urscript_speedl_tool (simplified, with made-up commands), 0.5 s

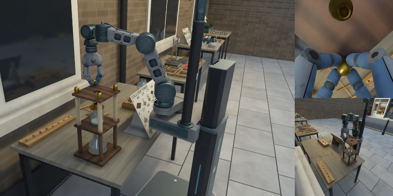R -263 436 1233, 5 100 -2, -87 6 49, 19, tips 0 -18 157, 19 0 156, 0 20 157, -19 0 156. Base. Camera 835, 2 39 92, 100 -6 0

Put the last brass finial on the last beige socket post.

speedl(in_tool([0.000, 0.000, 0.000, 0.00, 0.00, 0.00]), a=5)
rq_move(216)
set_thumb([0.000, -0.019, 0.007])
set_index([0.025, 0.000, 0.009])
set_middle([0.000, 0.026, 0.009])
set_ring([-0.024, 0.000, 0.008])
set_base([0.000, 0.000, 0.000])
